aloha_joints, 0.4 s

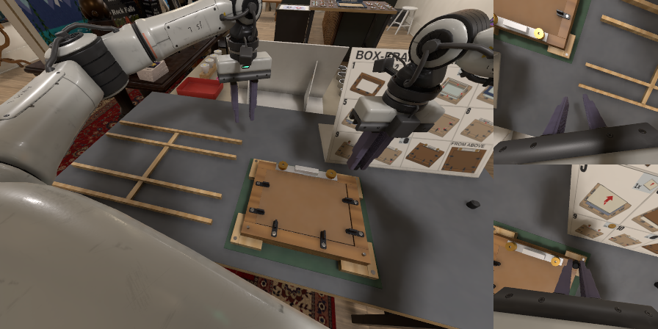R joints 107 19 -105 80 -73 85 34, 517 -86 83, 1 -1 -100, 40 -92 1, 17. L joints 92 36 -79 73 -92 102 -104, 556 245 93, -1 0 -100, -63 78 0, 36. Torso joints 307. Base. Camera 139 34 422, 58 28 -77, 44 -90 0
[1.599, 0.631, -1.386, 1.281, -1.598, 1.776, -1.813, 0.28, 1.867, 0.339, -1.825, 1.390, -1.278, 1.476, 0.591, 0.13, 0.307, 0.000, 0.000, 0.000]

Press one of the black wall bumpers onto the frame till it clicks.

[1.601, 0.632, -1.388, 1.266, -1.605, 1.772, -1.831, 0.28, 1.907, 0.270, -1.787, 1.651, -1.258, 1.432, 0.912, 0.00, 0.307, 0.000, 0.000, 0.000]
